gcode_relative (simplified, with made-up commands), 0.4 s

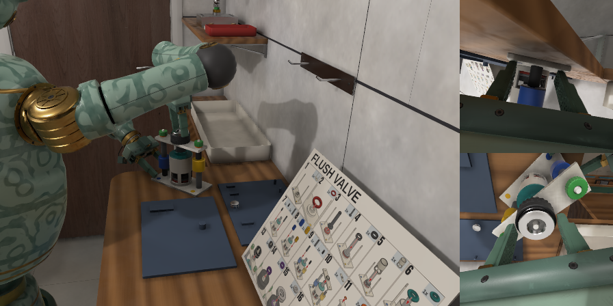R 485 -218 181, 11 -7 -99, 55 83 0, 58. L 494 -134 22, -9 -86 -51, 99 -10 0, 55. Base. Camera -426 -845 594, 82 41 -40, 46 -89 3

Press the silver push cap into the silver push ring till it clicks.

T1 G91 G1 X-1.9 Y-9.4 Z13.8 A0.1 B0.5 C0.0 S57.5
